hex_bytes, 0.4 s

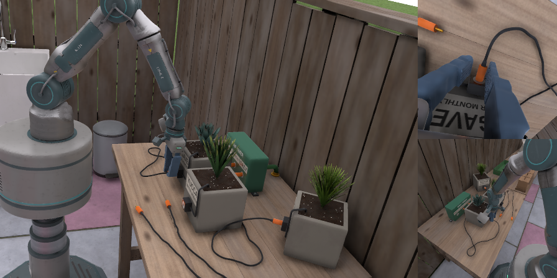R -55 756 1335, -6 100 4, -39 -6 92, 27. Base. Camera 1646, 5 42 91, 99 -12 0

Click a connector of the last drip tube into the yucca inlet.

91378A6868887C363DB2E800800800
